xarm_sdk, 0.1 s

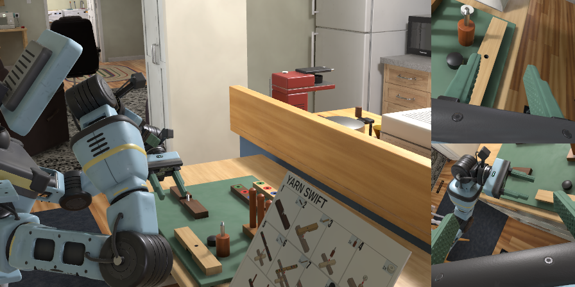R 397 -198 366, 60 63 -50, 48 -78 -41, 110. L 533 -72 148, -2 -86 -51, -100 -1 6, 51. Base. Camera -16 -1367 682, 45 85 -28, 88 -47 -3
right.set_servo_cartesian([397.4, -197.8, 366.1, -140.6, -50.0, -0.4])
right.set_gripper_position(850)
left.set_servo_cartesian([533.3, -72.1, 147.7, 173.1, -58.8, -83.3])
left.set_gripper_position(392)
base.move(0.0, 0.0, 0.0)

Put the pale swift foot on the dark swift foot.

right.set_servo_cartesian([397.3, -198.0, 366.1, -140.5, -50.0, -0.4])
left.set_servo_cartesian([552.1, -105.0, 101.6, 179.2, -54.0, -93.4])
